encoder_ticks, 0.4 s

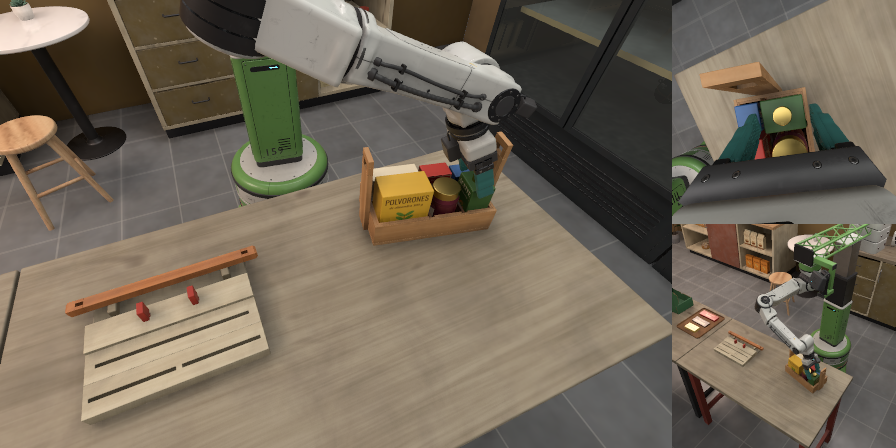R joints 11 90 -114 102 -99 45 8, 664 346 118, 2 37 -93, 100 -6 0, 69. Torso joints 498. Base. Camera 1107 -31 571, -64 14 -75, 23 97 -1
2168,3074,749,3214,922,2555,2144,69,498,0,0,2048

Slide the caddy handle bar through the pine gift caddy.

2246,3164,799,3336,922,2594,2281,37,498,0,0,2048
